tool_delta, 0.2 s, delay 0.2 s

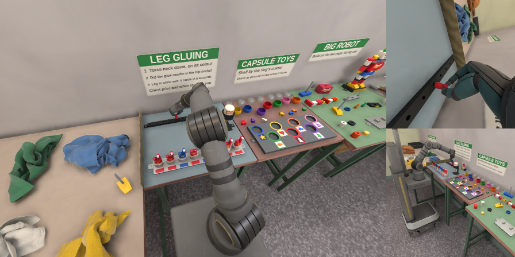R -93 525 576, -14 88 46, -96 0 -29, 1, tips 13 29 104, 13 48 106, 5 36 59. Base. Head -15 48. Camera 1378, 0 74 67, 100 0 0

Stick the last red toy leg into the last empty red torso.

R470500444509506515499t500504499i500496499m500500499 B500500500
